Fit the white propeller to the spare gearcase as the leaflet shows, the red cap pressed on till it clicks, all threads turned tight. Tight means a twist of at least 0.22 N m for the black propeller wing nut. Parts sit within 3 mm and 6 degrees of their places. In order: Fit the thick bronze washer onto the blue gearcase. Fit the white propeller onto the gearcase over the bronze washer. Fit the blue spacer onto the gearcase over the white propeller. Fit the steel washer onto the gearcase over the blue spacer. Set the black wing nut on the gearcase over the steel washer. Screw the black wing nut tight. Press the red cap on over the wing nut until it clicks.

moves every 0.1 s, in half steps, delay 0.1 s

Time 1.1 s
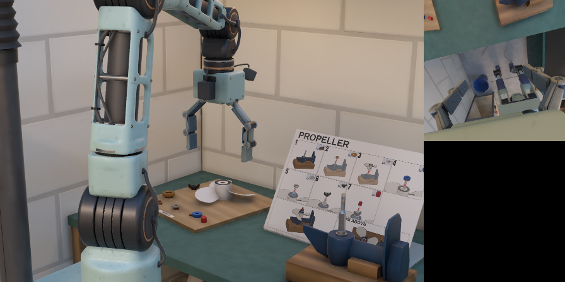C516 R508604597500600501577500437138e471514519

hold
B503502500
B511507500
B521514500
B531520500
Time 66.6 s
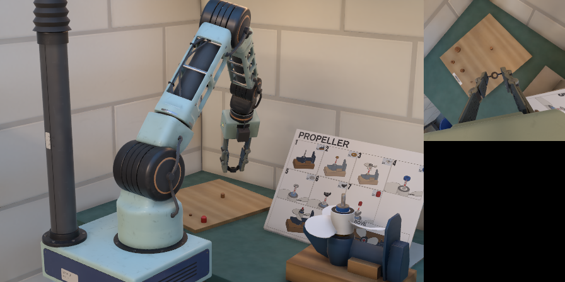C516 R521645715490589544597499523037e510537614

R551474412499484502500e526476429
R551474412499484502500e524482430
R553474413499486502500e520484433
R553474413499486502500e516484435
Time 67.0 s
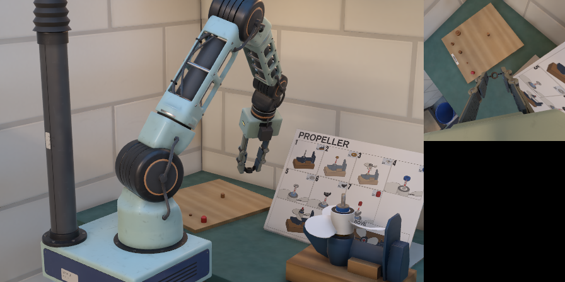C516 R532639695486589542594499534037e516531598

R551474412499484502500e511486439
R551474412499484502500
R551474412499486502500
R551474412499486502500
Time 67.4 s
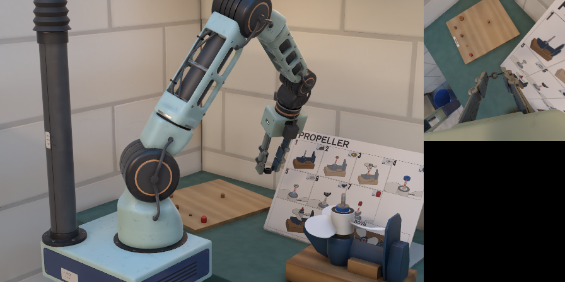C516 R544634675481590540590500544037e518527584

R552474414499486502500
R552474414500486500500
R551474412500486500500
R552474410499486502500
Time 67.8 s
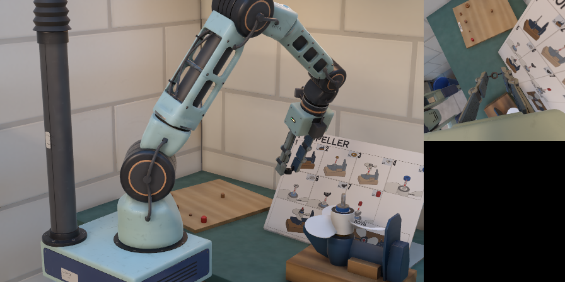C516 R555628656477589538585499553037e518525574

R553476413499488502500
R553476413497488501500
R551476412500490500500
R550476413500490500500
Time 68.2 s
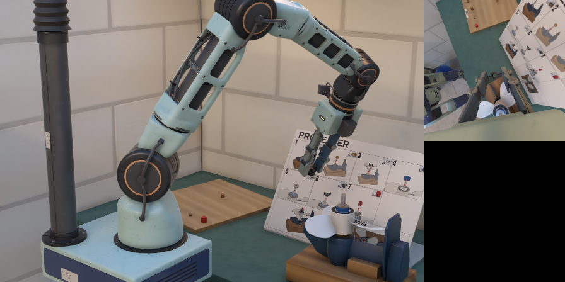C516 R566622636473590535579500561037e519526566

R551480412500490500500
R549488415499492502500
R540504431499494502500
R531516449498496499500
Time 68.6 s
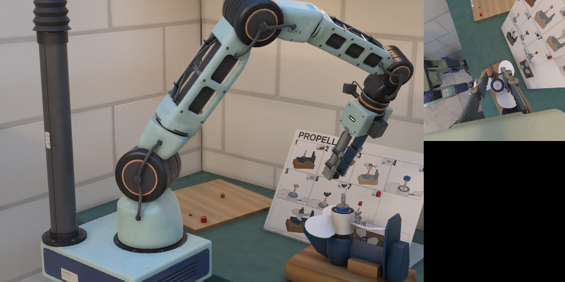C516 R577619617470589534575500566037e522528560

R517524473
R505524491
R500516500
hold
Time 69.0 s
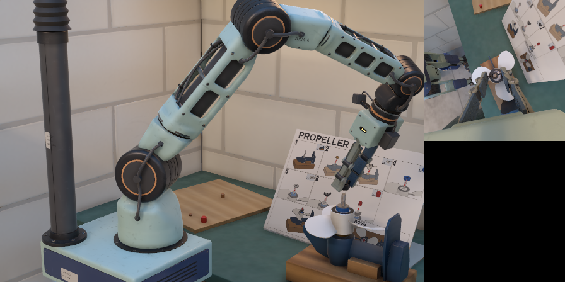C516 R580623612470590533574500567037e525531557

hold
hold
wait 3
R500502500
R501506498
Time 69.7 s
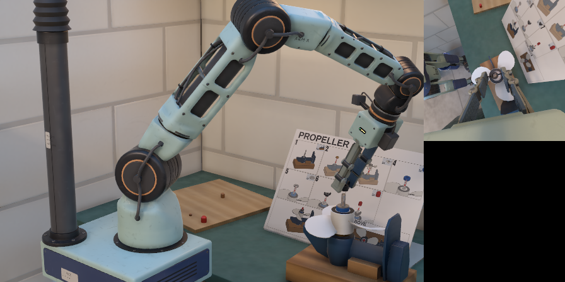C516 R580623612470590533575500567037e525531557

R501510498
R500512500
R500512500
R500510500
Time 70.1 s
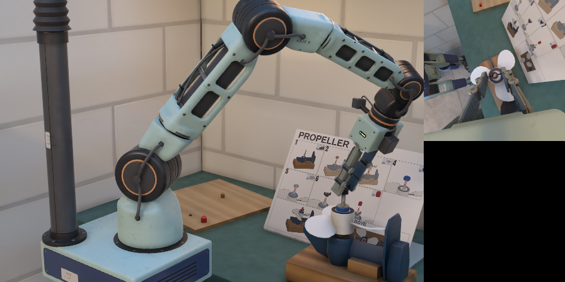C516 R580626612470590533575500567037e526531557

R500512500
R500512500
R500512500
R500512500
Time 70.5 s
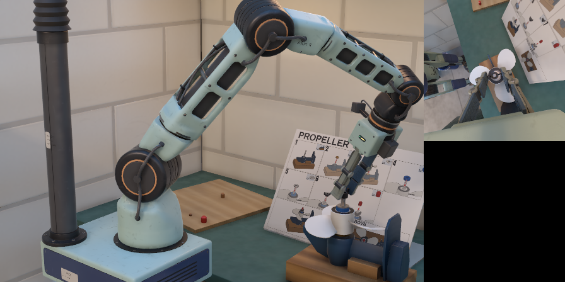C516 R580628612470590533575500567037e526532557

R500512500
R500510500
R500510500
R500508500
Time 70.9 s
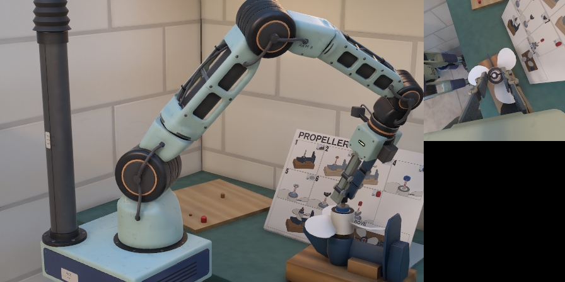C516 R580631612470590533575500567037e527532557

hold
hold
R502502501500500500511
hold
hold
